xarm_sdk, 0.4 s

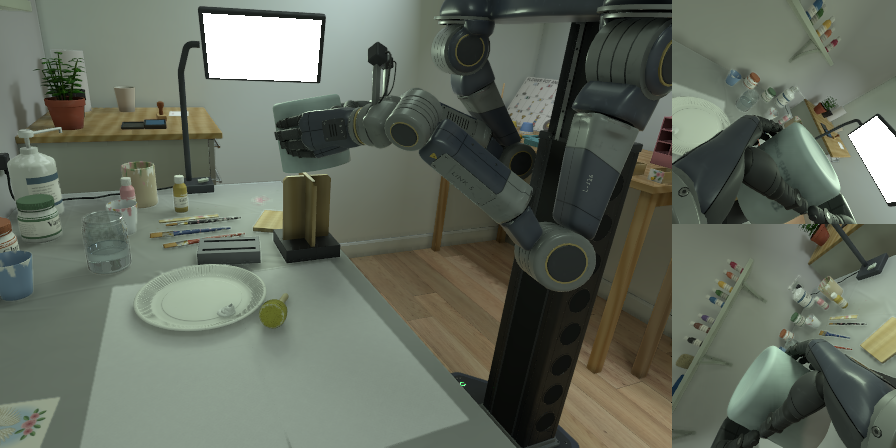R 414 -176 1054, 76 64 -3, 62 -75 -24, 96, tips 15 -13 123, 21 108 123, 4 109 125, -13 108 121, -28 99 105. L 452 -109 1060, -16 -98 -15, -97 13 19, 96, tips 14 13 123, 21 -107 124, 4 -109 125, -13 -107 121, -28 -100 104. Base. Camera 719 692 1196, -35 -86 -37, -93 36 5
right.set_servo_cartesian([414.2, -175.7, 1054.0, -97.9, -76.2, -42.1])
right.set_gripper_position(850)
right.move_thumb(14.7, -13.4, 122.6)
right.move_index(20.6, 107.7, 123.2)
right.move_middle(3.6, 109.3, 124.7)
right.move_ring(-13.1, 108.2, 121.1)
right.move_little(-28.0, 98.7, 105.0)
left.set_servo_cartesian([451.6, -109.1, 1059.7, 128.6, -76.1, -47.0])
left.set_gripper_position(850)
left.move_thumb(14.0, 13.2, 122.6)
left.move_index(20.7, -107.5, 123.5)
left.move_middle(3.6, -109.1, 124.7)
left.move_ring(-12.8, -107.4, 120.9)
left.move_little(-28.0, -100.1, 104.4)
base.move(0.0, 0.0, 0.0)

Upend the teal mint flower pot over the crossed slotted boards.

right.set_servo_cartesian([396.9, -224.9, 1051.2, -91.9, -86.1, -47.4])
right.set_gripper_position(815)
right.move_thumb(15.8, -5.6, 125.4)
right.move_index(20.3, 97.6, 126.6)
right.move_middle(4.4, 102.3, 126.2)
right.move_ring(-12.3, 105.6, 122.2)
right.move_little(-28.0, 98.6, 105.1)
left.set_servo_cartesian([428.8, -170.5, 1051.2, 127.4, -85.9, -47.2])
left.set_gripper_position(807)
left.move_thumb(17.0, 6.5, 124.7)
left.move_index(21.2, -101.0, 125.7)
left.move_middle(4.1, -103.6, 126.1)
left.move_ring(-12.4, -104.0, 121.8)
base.move(-0.2, 0.1, 0.0)
